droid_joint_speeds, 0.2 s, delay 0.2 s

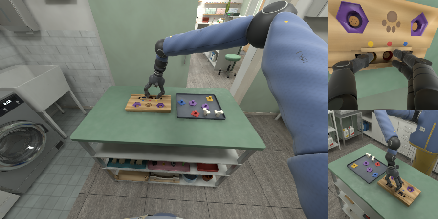R joints 110 11 -115 84 -55 25 79, 854 129 54, 1 26 -96, 1 96 26, 51, tips 0 -38 177, 15 35 178, -15 35 178. Torso joints 593. Base. Camera 142 2 556, 74 4 -67, 6 -100 0

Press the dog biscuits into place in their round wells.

[0.10, 0.24, 0.03, 0.57, 0.05, -0.18, 0.27, 0.67, 0.000, 0.010, 0.000, 0.000, 0.000, 0.000, 0.000, 0.000, 0.000, 0.000, 0.000, 0.000, 0.00]
